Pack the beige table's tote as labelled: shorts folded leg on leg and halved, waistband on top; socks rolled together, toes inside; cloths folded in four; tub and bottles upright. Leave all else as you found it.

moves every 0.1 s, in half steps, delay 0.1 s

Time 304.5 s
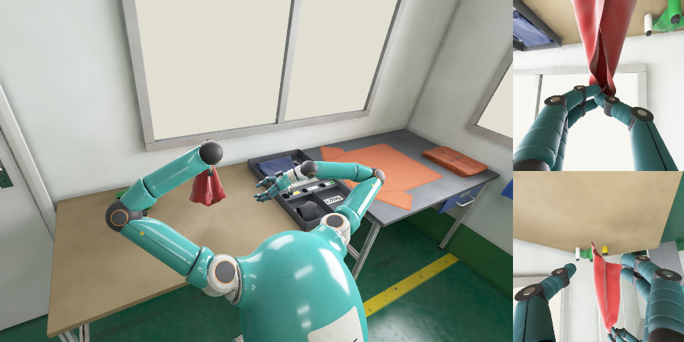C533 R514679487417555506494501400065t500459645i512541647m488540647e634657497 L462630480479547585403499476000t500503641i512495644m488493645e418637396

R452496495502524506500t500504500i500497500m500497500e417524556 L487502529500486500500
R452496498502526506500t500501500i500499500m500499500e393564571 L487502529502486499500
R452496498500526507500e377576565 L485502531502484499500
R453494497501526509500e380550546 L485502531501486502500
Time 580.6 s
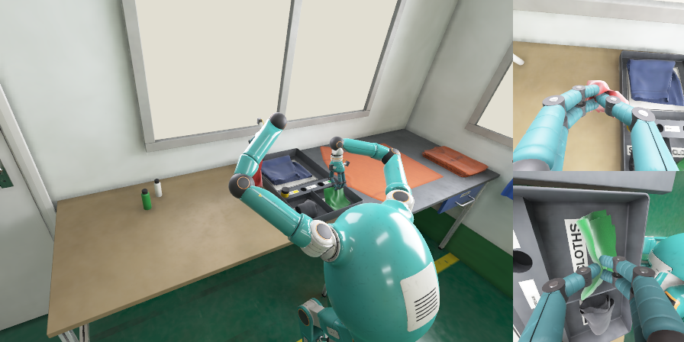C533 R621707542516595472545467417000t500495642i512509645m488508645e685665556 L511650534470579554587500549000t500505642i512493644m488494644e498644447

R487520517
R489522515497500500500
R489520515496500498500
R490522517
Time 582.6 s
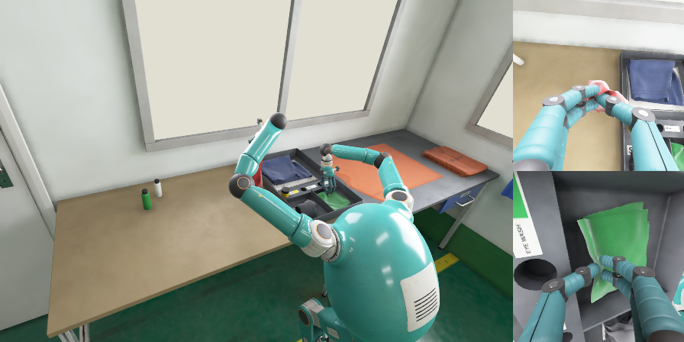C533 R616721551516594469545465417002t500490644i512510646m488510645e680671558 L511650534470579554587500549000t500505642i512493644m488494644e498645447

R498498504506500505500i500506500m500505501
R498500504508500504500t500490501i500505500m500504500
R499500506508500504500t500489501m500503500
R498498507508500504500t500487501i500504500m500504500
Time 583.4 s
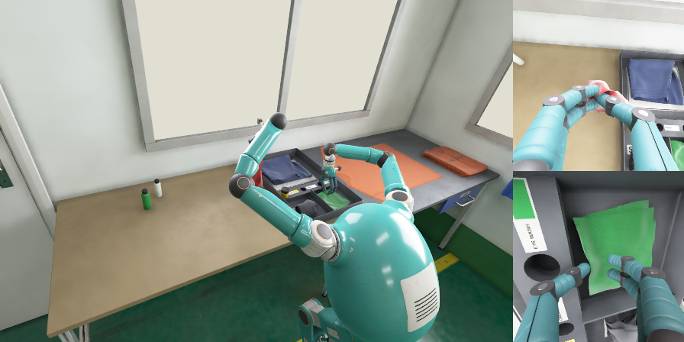C533 R615720552510598481546478414027t500477644i512521646m488521647e683669557 L511650533470579554587500549000t500505642i512493644m488494644e498645447

R498492504508500504500t500490502
R498484504505500504500
R500476503505500504500t500494501
R501472502t500497501
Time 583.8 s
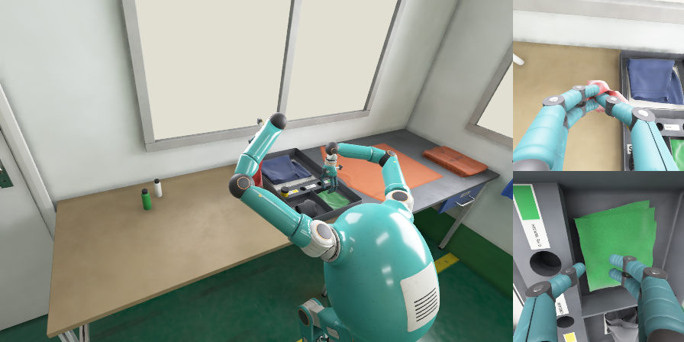C533 R615717552508599486547484413037t500469646i512523646m488523647e685668557 L511650533470579554587500549000t500505642i512493644m488494644e498645447

R500470497504500502500t500501499m500501500
R497458490505502504500t500507498i500498499m500498499e499476496
R496446481508504504500t500505499i500503500m500503500e498468494
R495442476508504504500e498470494
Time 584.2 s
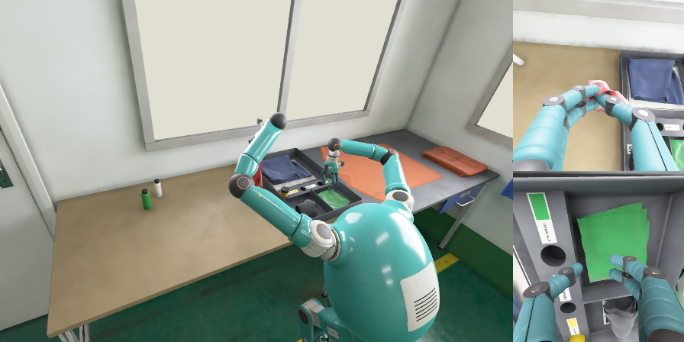C533 R615708551505599490547488412035t500471645i512522646m488522646e685663556 L511650534470579554587500549000t500505642i512493644m488494644e498644447

R494442475507502502500t500500501i500505501m500505501e496472495
R495442476507502502500e491470494
R494442475508504504500t500498500i500504500m500504500
R497442475508504504500t500498500
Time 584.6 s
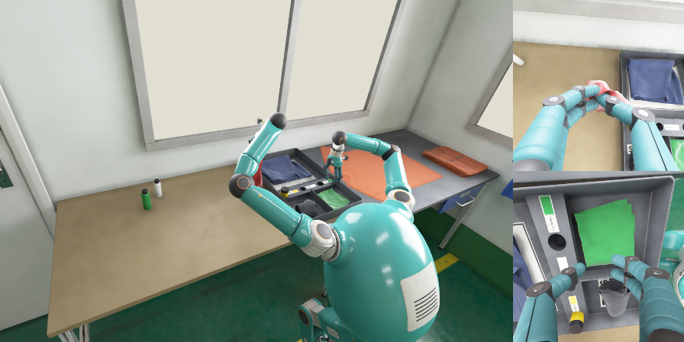C533 R613694545502600497544496410038t500472646i512527647m488527647e683656554 L511650534470579554587500549000t500505642i512493644m488494644e498644447

R496446478506502505500i500502500
R498466487504502502500
hold
hold
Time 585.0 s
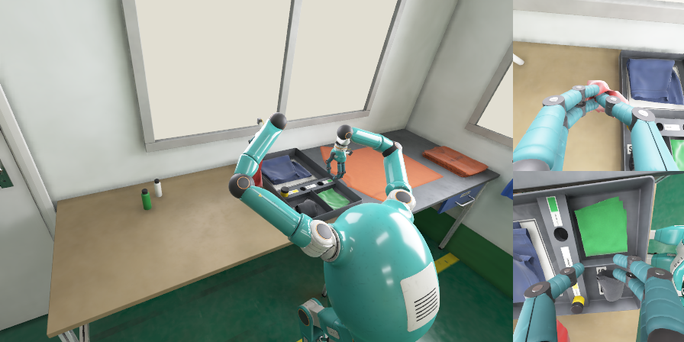C533 R613686542500600500543500410042t500470646i512529647m488529647e682653554 L511650533470579554587500549000t500505642i512493644m488494644e498644447

hold
L495504506
L487508512497500500500
L481514521496500498500
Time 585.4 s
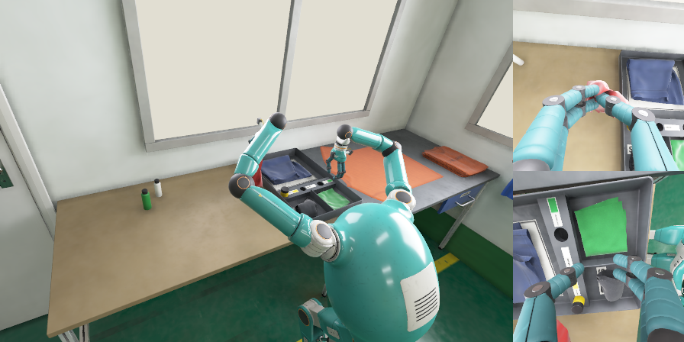C533 R613686542500600500543500410042t500470646i512529647m488529647e682653554 L510651534470579553587500549000t500505642i512493644m488494644e498645448

L476518528495500496500
L473522527493500498500
L473526524493500498500
L477530522492500496500
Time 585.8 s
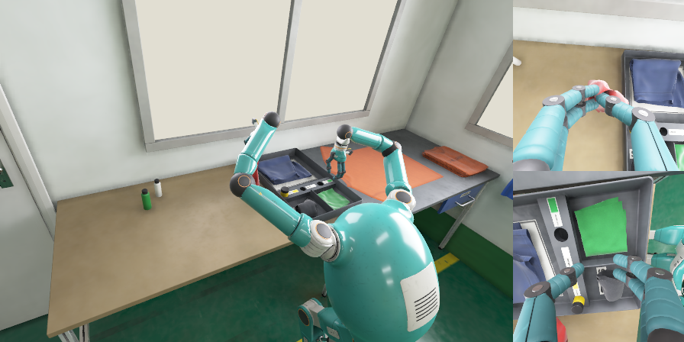C533 R613686542500600500543500410042t500470646i512529647m488529647e682653554 L505655540472582550587500549000t500505642i512493644m488494644e499647452

L480532517491500494500
L486536508491500494500
L493538498488500494500
L502534486488500494500
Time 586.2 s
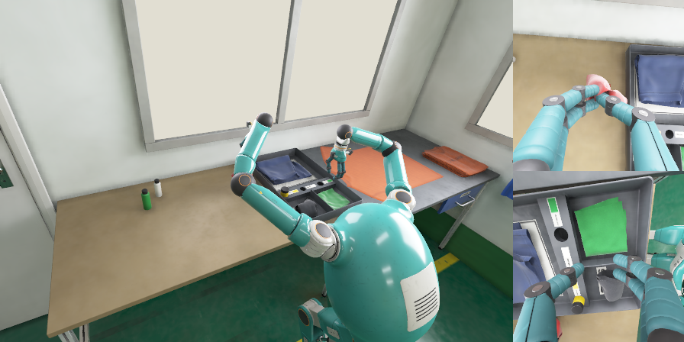C533 R613686542500600500543500410042t500470646i512529647m488529647e682653554 L501663543476587543587500549000t500505642i512493644m488494644e499649455

L509530476488500494500
L515526469491500494500
L516522468492500496500
L518522467491500494500
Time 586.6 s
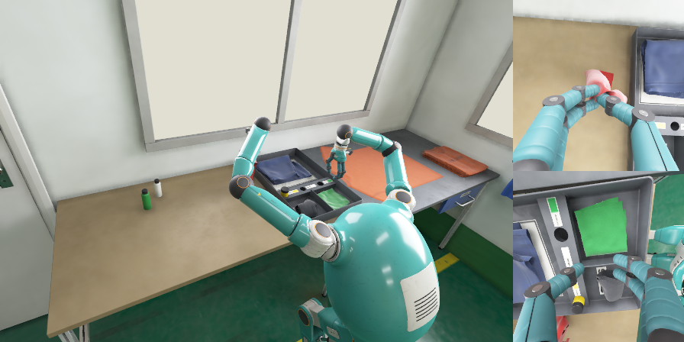C533 R613686542500600500543500410042t500470646i512529647m488529647e682653554 L504670536479591536587500549000t500505642i512493644m488494644e497651452

L516524468491500494500t500484491
L518524470491500494500
L519522469491500494500
L519522469491500494500m500513494
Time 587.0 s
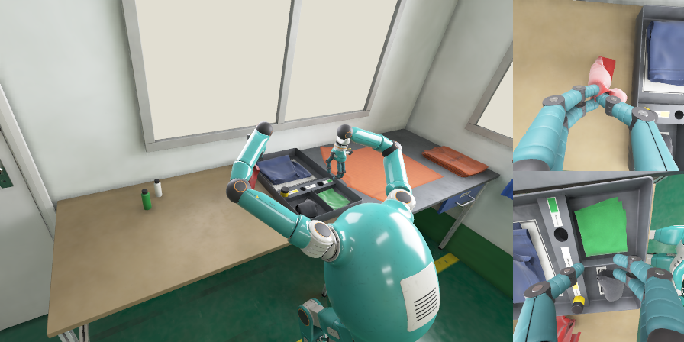C533 R613686542500600500543500410042t500470646i512529647m488529647e682653554 L508675529483594529587500549000t500505642i512493644m488494644e495653449

L519520469491500494500
L518520467491500494500e495498484
L518520467491500494500
L518520467491500494500
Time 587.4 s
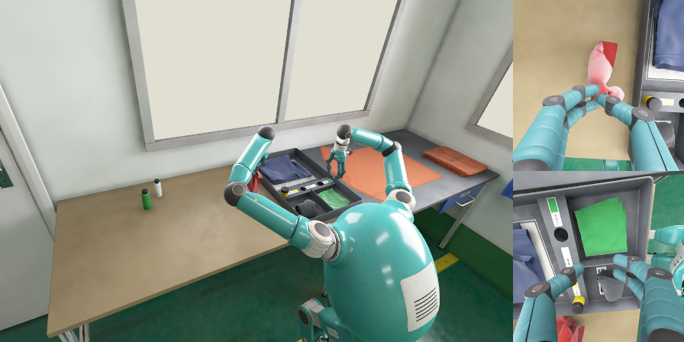C533 R613686542500600500543500410042t500470646i512529647m488529647e682653554 L512680522487596524587500549000t500505642i512493644m488494644e493653445

L519520469491500494500
L519520469492500496500
L519522469491500494500
L518522470491500494500i500513494
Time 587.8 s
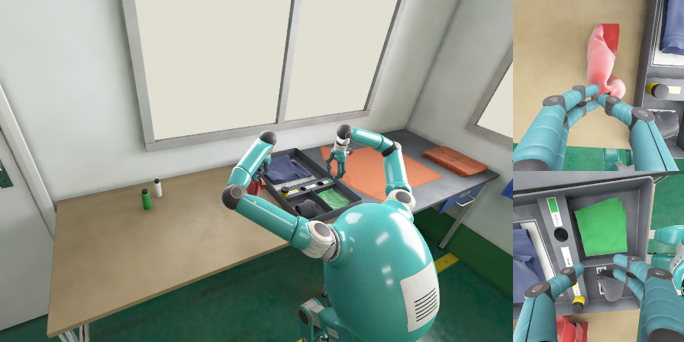C533 R613686542500600500543500410042t500470646i512529647m488529647e682653554 L517685514490598517587500549000t500505642i512493644m488494644e492655442

L518522470492500496500
L519524469492500496500
L518526470494500495500
L518524470494500495500
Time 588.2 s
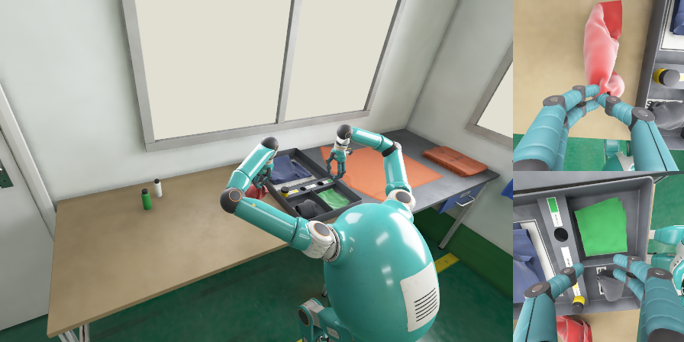C533 R613686542500600500543500410042t500470646i512529647m488529647e682653554 L521690507494599511587500549000t500505642i512493644m488494644e491656438

L518524470492500496500
L518526470492500496500
L516526471495500496500
L516526471495500496500
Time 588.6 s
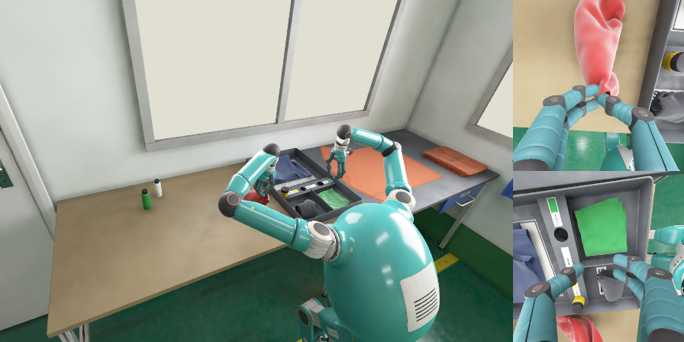C533 R613686542500600500543500410042t500470646i512529647m488529647e682653554 L524695501496600507587500549000t500505642i512493644m488494644e489658435

L518526470492500496500
L518526470492500496500e498498484
L516526474494500495500
L512518479495500496500
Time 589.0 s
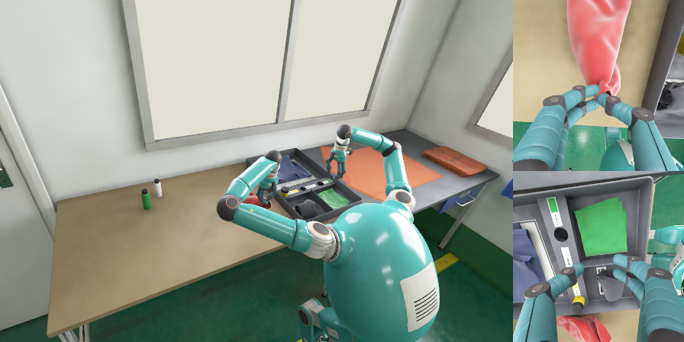C533 R613686542500600500543500410042t500470646i512529647m488529647e682653554 L528702494499600501587500549000t500505642i512493644m488494644e489659431

L508512487
L504506495
hold
hold
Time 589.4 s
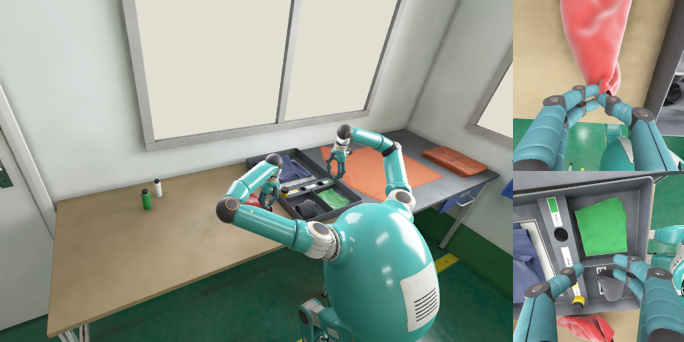C533 R613686542500600500543500410042t500470646i512529647m488529647e682653554 L529704492500600500587500549000t500505642i512493644m488494644e489659431

hold
R489498495498500504500 L497494502499494498500
R477498492496500508500i500499500m500499500 L495488504500488497500
R465498489494500509500 L492484506502480496500
R457496485494498512500t500501500e480498503 L488478507504474495500i500513494
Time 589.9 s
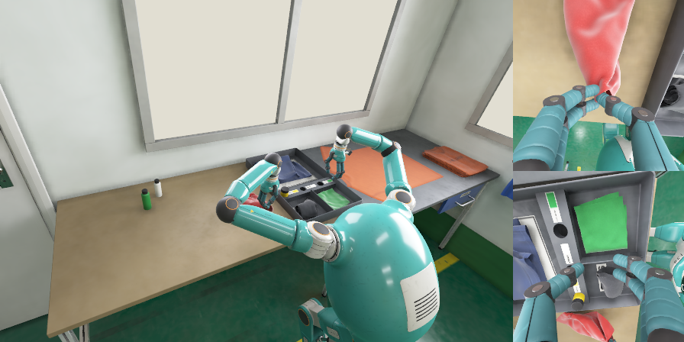C533 R609686541496600498543500410042t500470646i512529647m488529647e679653554 L528702492501600500584499555000t500505642i512493644m488494644e489658430

R451494484493498515500i500499500m500499500e477498502 L486476508504472495500
R451494484493500515500e480500503 L487476509505472496500
R454496484493500515500t500501500i500499500m500499500 L488478507505472496500
R454496484493500515500 L488478507504472495500
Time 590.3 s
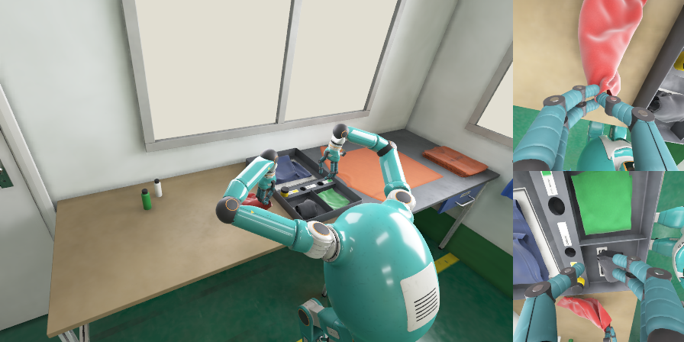C533 R597684537484598492544500410040t500471646i512528647m488528647e674653555 L525696495505600505568493573000t500505642i512494644m488495644e489657428

R452496485492500516500t500501500i500499500m500499500 L488478507504472495500i500513494
R449498485492500516500 L488480507504472495500
R452496485493500515500t500504499i500497499m500497499 L488480507504472495500
R452496485493498515500t500501500i500499500m500499500 L488480507504472495500
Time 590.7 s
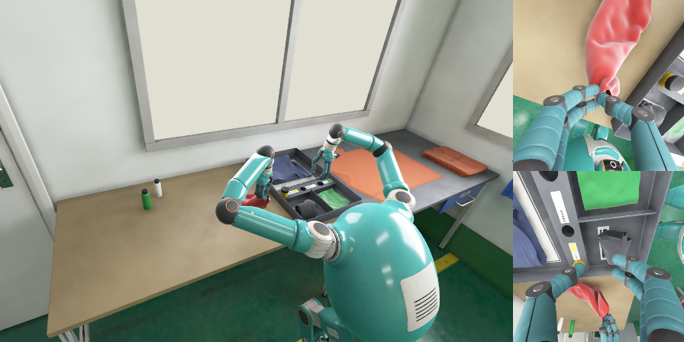C533 R587684534475596488544500410038t500472646i512527647m488527647e669655556 L523692496507599508553489584000t500505642i512494644m488495644e489656426

R452496485492498513500t500504499i500497499m500497499 L488478507504472495500
R452498485492500513500t500500501i500501500m500501500e478506501 L486480505504472495500
R452498485492500516500t500504500i500498500m500498500e480504500 L486482505504472495500
R452496485492500516500t500499500i500501500m500501500 L488482507502474493500
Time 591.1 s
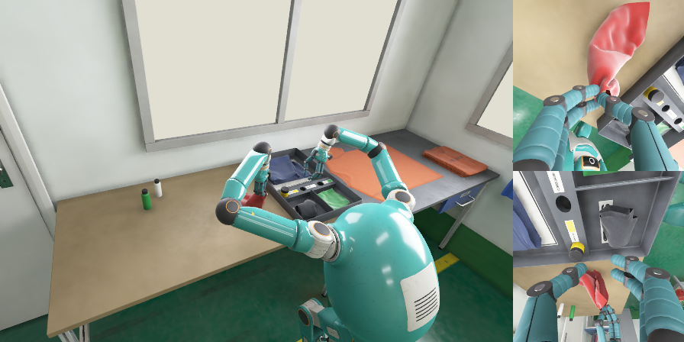C533 R576683531465592482545500410034t500474645i512526646m488525646e664657556 L520687497509599513532485593000t500505642i512494644m488495644e489655424

R451496487493500515500i500499501m500499501 L488482507499474488500t500484491
R451496487492500516500 L485482506496474488500
R451498487492500516500 L484482505495474486500
R452498488493500518500i500499500m500499500 L486482505497476485500
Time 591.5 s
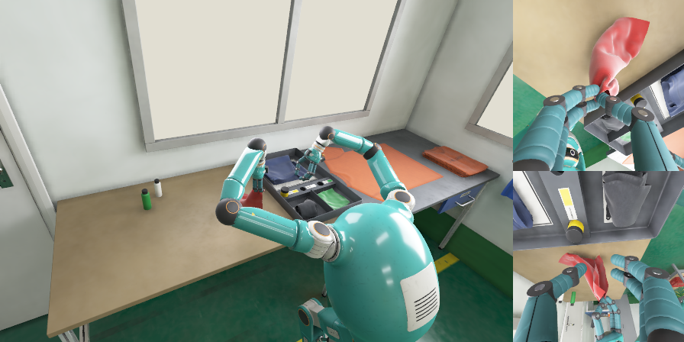C533 R565682528455586477545499411034t500474645i512525647m488525647e658660556 L517683499515598514512484598000t500505642i512493644m488495644e489655425

R452496485491500519500t500501501 L486484505498476487500m500513494
R451498487490500517500e480516500 L485484503496476488500
R452498488492500516500t500501500e479512498 L485484503495474486500
R452498488492498516500i500499500m500499500e479518498 L485484503495474486500i500514494e502494499
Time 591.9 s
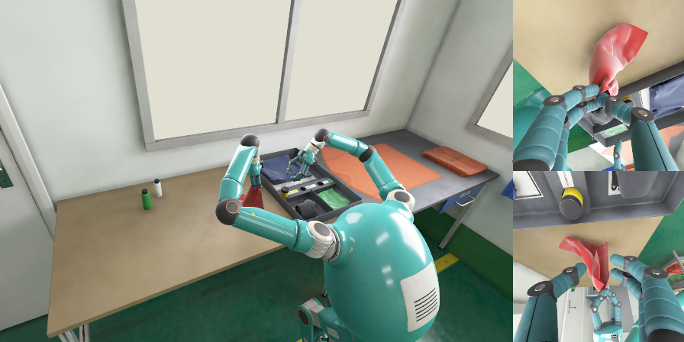C533 R553681525444578472545500411033t500474646i512525647m488525647e653664556 L514679500522596515492487599000t500505642i512493645m488496644e489655425

R452498488490500517500e477522499 L485484503495476486500t500483491
R451496487491500519500e476522498 L485484503497476485500
R450500489492500516500e476526498 L482488503497476485500i500514493
R450498489492500516500i500499500m500499500e475522496 L482486503498474487500t500483490e501496494
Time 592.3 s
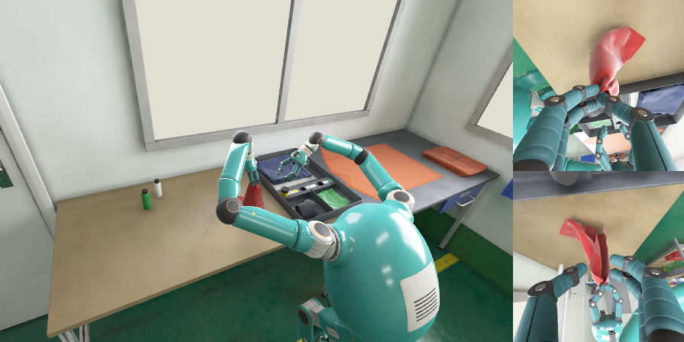C533 R542680522435568466546500411032t500475645i512524647m488524647e647668556 L511676501530594516472493596000t500505643i512493645m488496644e489655424

R450500489492500516500t500501500e474522494 L484486502496474488500i500515493m500513494
R453496490493500518500e475522493 L486486501496476488500
R465500493492500513500e482520496 L488492501497482490500
R478498494494500509500 L493494500498490494500
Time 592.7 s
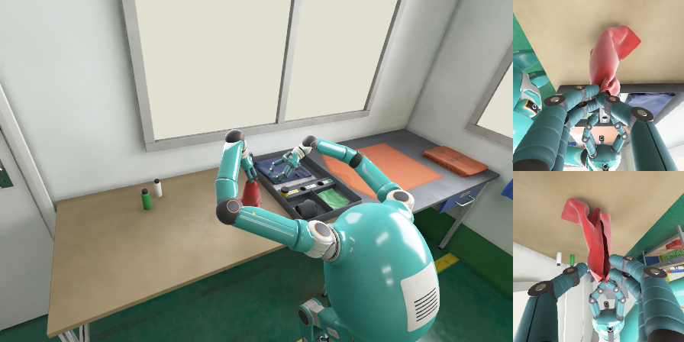C533 R531680520428558462546500411030t500476645i512523647m488523647e642673554 L508673501536591520454499589000t500505643i512493645m488496644e490653423

R490500497 L497498500498496497500
hold
hold
hold
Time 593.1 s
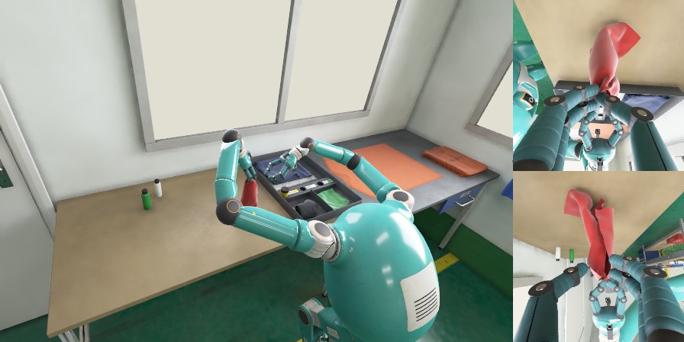C533 R529680519426556461546500411030t500476645i512523647m488523647e641674554 L507672501537591520451501587000t500505643i512493645m488496644e489654423

hold
hold
hold
hold
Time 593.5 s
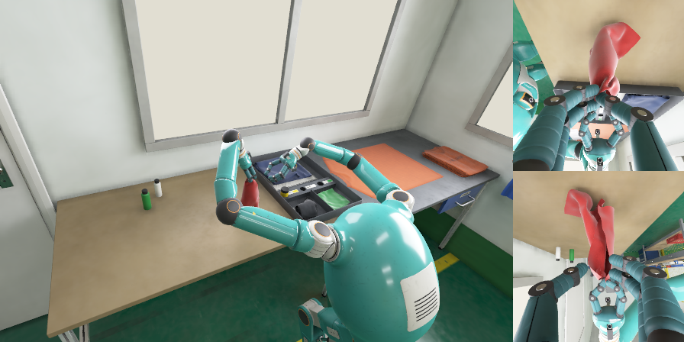C533 R529680519426556462546500411030t500476645i512523647m488523647e641674554 L507672501537591520451501587000t500505643i512493645m488496644e489654423

hold
hold
hold
hold
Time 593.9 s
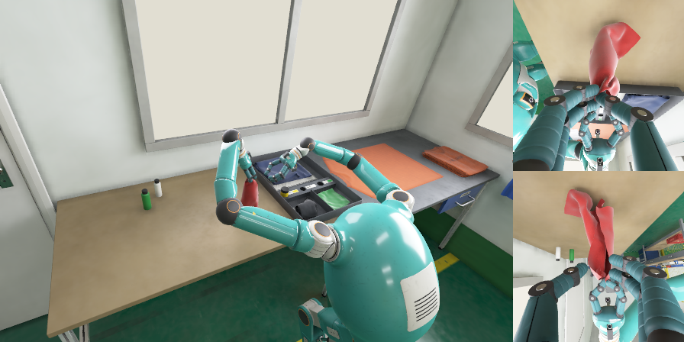C533 R529680519426556462546500411030t500476645i512523647m488523647e641674554 L507672501537591520451501587000t500505643i512493645m488496644e489654423

hold
hold
hold
R500500503 L498492504504502502500
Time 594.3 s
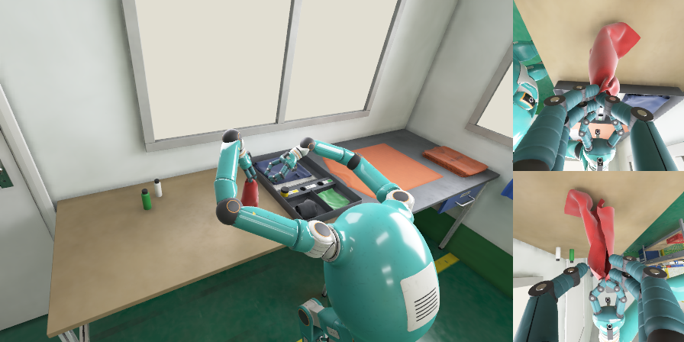C533 R529680519426556462546500411030t500476645i512523647m488523647e641674554 L507672501537591520451501587000t500505643i512493645m488496644e489654423

R498500504 L496484505509506506500
R499500506500502500500 L496476508513510511500
R499500508 L493470510515512514500
R500500510 L493468510517512513500
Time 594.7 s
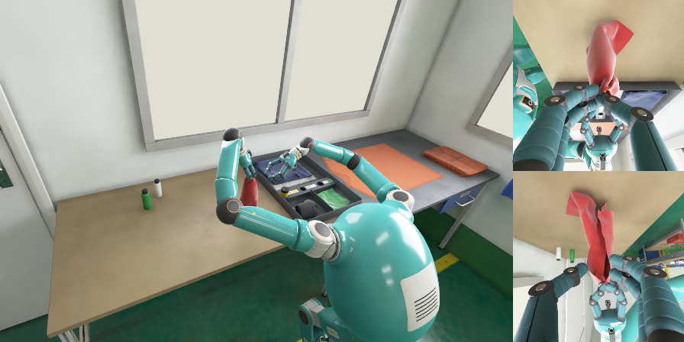C533 R529680520426556462545500411030t500476645i512523647m488523647e641674554 L506668503533591525457491590000t500505643i512493645m488496644e490652424

R500502510500502500500 L493470510517512513500
R500502510 L494468512517514513500
R500500510500502500500 L492470513515514514500m500514493
R498500511500502500500 L492472513515514514500
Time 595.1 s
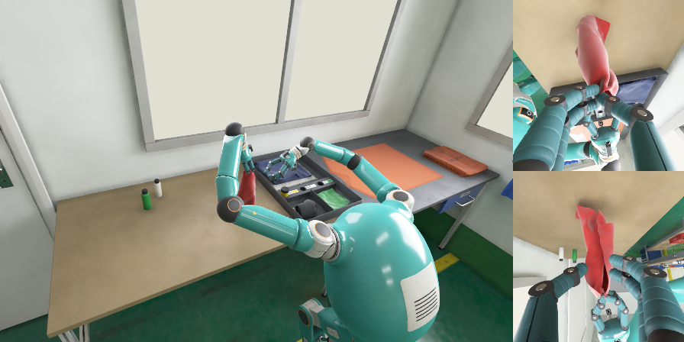C533 R529680523426556463545500410030t500476645i512523647m488523647e642674555 L504661505527590533468476592000t500505643i512493645m488495645e490651425

R497500510500502500500 L493472510518512514500
R499500508500502500500 L493470510518512514500
R499500508 L493470510518514514500
R500500510500502500500 L494474512517514513500
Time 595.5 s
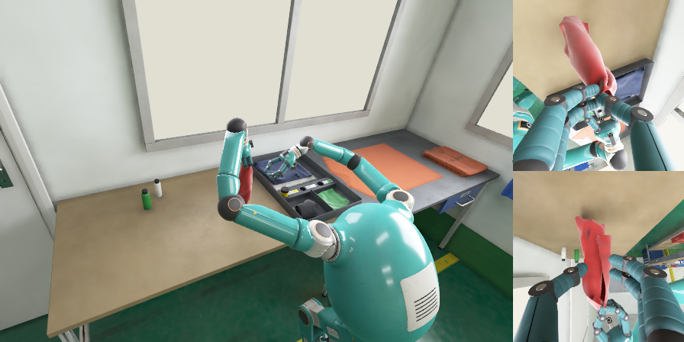C533 R529680525425556464543500410030t500476645i512523647m488523647e642674555 L503654509521588544482460590000t500505643i512494645m488495645e491650425

R500500510500502500500 L491476511517512513500
R500500510500502500500 L493474510516512515500
R499500508500502500500 L493474510513512518500
R499500508500502500500 L494476512511512519500
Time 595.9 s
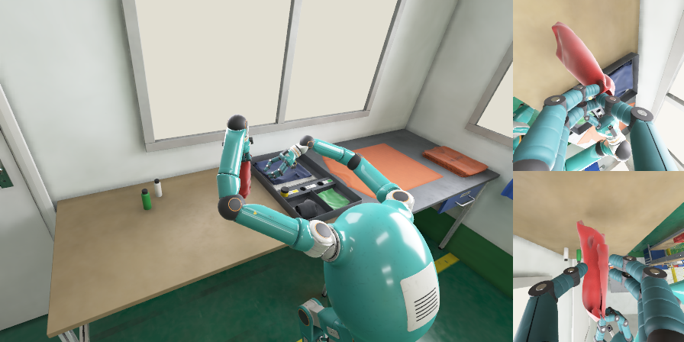C533 R529680527425556465542500409030t500476645i512523647m488523647e642674555 L501649511517584551494449586000t500505643i512494645m488495645e491649425

R498500511500502500500 L494476512513510521500
R498500511500502500500 L493476510513510521500
R500500510500502500500 L493476510513510521500t500482490
R500502510500502500500 L494478512511510519500
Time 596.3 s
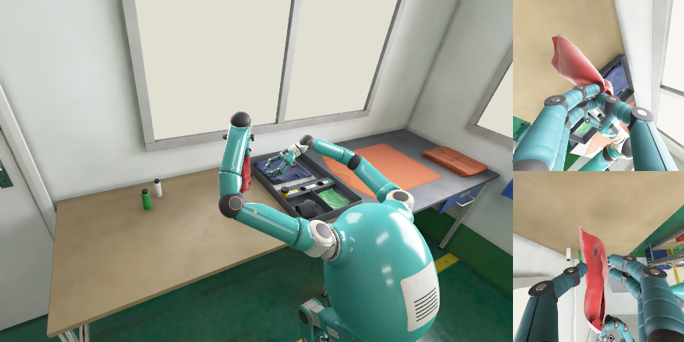C533 R528680529424556466541500409030t500476645i512523647m488523647e642674555 L499644514509581558509442581000t500505643i512494645m488495645e492648426

R499502508500502500500 L494478512511510519500
R499500508500502500500 L493478510513510521500
R500500510500502500500 L494478509513510521500
R498500511500502500500 L493480510513510521500
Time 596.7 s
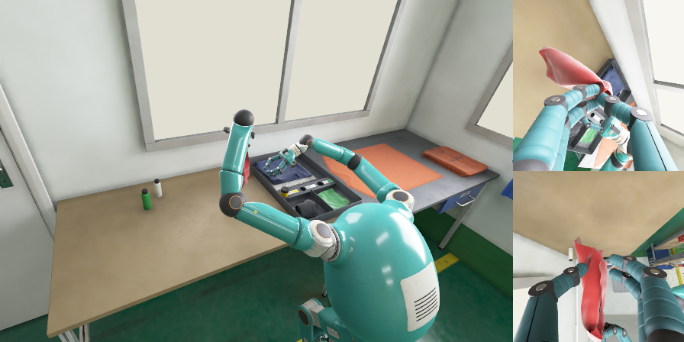C533 R528680531424556467539500408030t500476645i512523647m488523647e643674555 L498639516501576565525437574000t500504643i512493645m488495645e492647426

R498500511500504500500 L494480512513510521500i500516492
R499500508 L493482510511510519500
R499500508 L493482510511508519500
R500500507 L496486508509506513500
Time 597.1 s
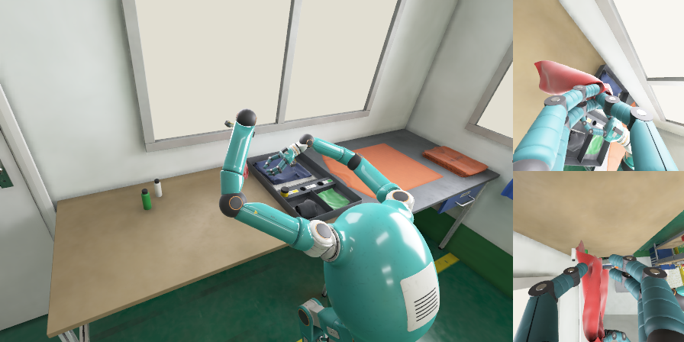C533 R528680534423556469537500407030t500476645i512523647m488523647e643674555 L496634519495569572541436564000t500504643i512494645m488495645e492647426

R501500504 L496492505506504508500
R500500503500502500500 L498496501504502505500
hold
L500500500
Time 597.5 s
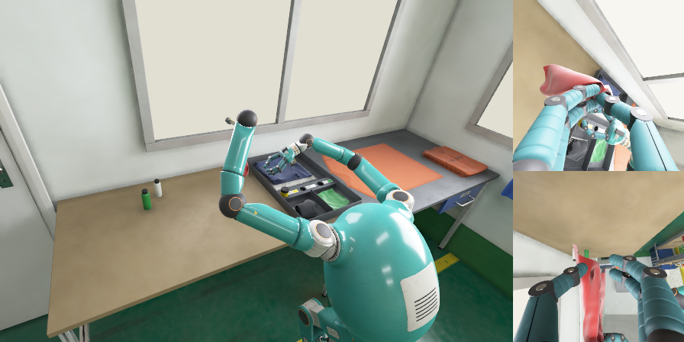C533 R528680535423556469537500407030t500476645i512523647m488523647e643674555 L495632520493566575545435562000t500504643i512494645m488495645e492648425

hold
hold
hold
hold
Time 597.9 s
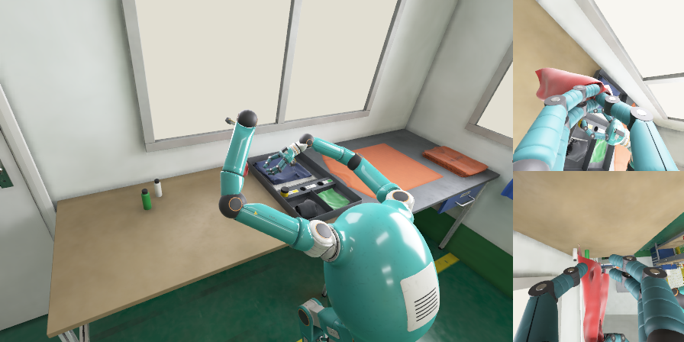C533 R528680535423556469537500407030t500476645i512523647m488523647e643674555 L495632520494566575545435562000t500504643i512494645m488495645e492648425

hold
hold
hold
hold
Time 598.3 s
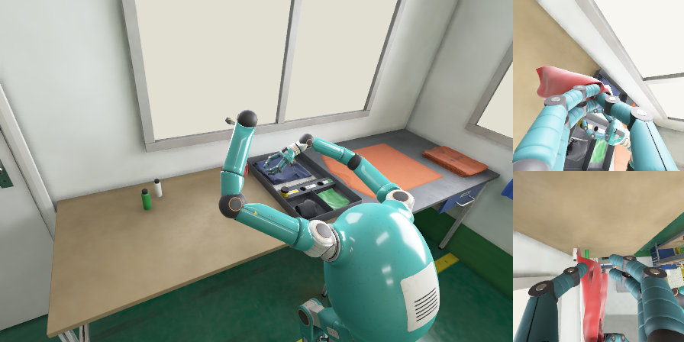C533 R528680535423556469537500407030t500476645i512523647m488523647e643674555 L495632520494566575545435562000t500504643i512494645m488495645e492648425

hold
hold
hold
hold
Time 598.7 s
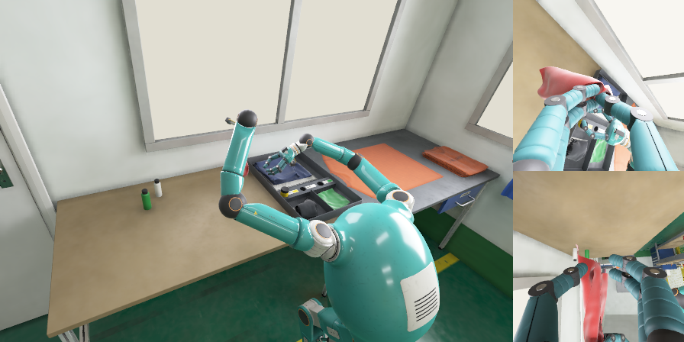C533 R528680535423556469537500407030t500476645i512523647m488523647e643674555 L495632520494566575545435562000t500504643i512494645m488495645e492648425

hold
hold
hold
hold
